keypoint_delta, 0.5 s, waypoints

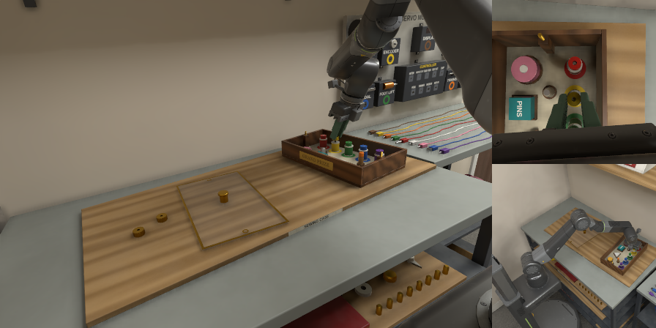R 283 298 929, -22 93 29, 80 0 60, 19. Base. Camera 381, -3 38 93, 100 9 0

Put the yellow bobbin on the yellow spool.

R500518500506501503495500495 B500500500
